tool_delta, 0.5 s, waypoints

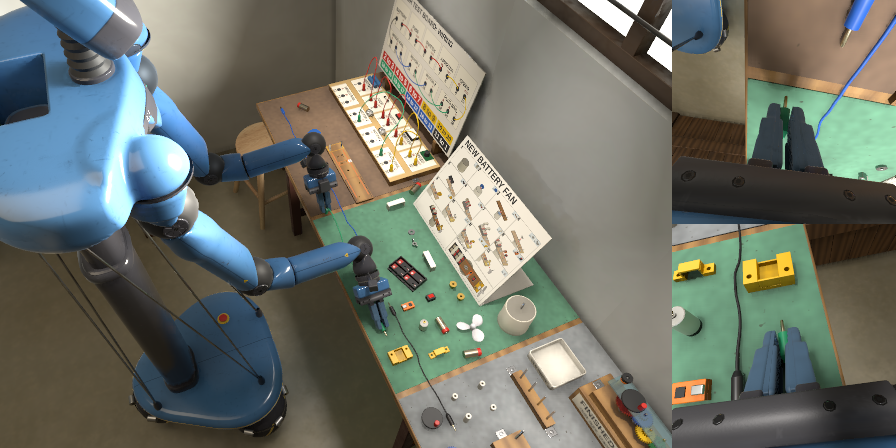R 135 1320 651, 29 65 -71, -93 0 -38, 10. L -31 1287 1049, 15 93 -34, 92 -1 39, 10. Base. Camera 1339, 0 80 61, 100 0 0

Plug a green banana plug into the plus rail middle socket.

R521497449497458543490 L490500475499499498490 B500500500
